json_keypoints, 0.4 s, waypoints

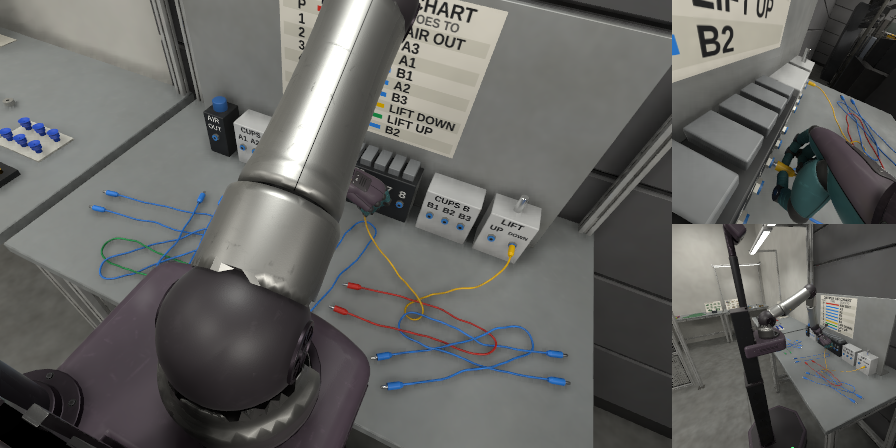R 586 44 930, 32 1 -95, 4 -100 0, 1, tips 18 35 106, 19 57 108, 7 45 62, -10 43 56, -22 42 51. Base. Camera -36 -107 1584, 61 22 -76, 42 -91 7
{"arm": {"points": [547.5, 42.6, 1043.3, 585.3, 54.5, 929.5, 586.1, 33.1, 929.6], "thumb": [18.2, 34.6, 105.6], "index": [19.0, 56.8, 107.6], "middle": [6.6, 45.1, 62.1], "ring": [-10.0, 43.1, 55.7], "little": [-21.8, 41.8, 50.8]}, "base": [0.0, 0.0, 0.000]}

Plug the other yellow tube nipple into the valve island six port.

{"arm": {"points": [561.7, 44.7, 1044.0, 599.8, 56.2, 930.3, 600.5, 36.2, 930.3], "thumb": [20.7, 47.3, 99.7], "index": [21.3, 42.8, 99.4], "middle": [6.6, 44.9, 62.8], "ring": [-10.2, 43.4, 55.5], "little": [-21.3, 41.6, 51.0]}, "base": [-0.2, -0.1, 0.000]}
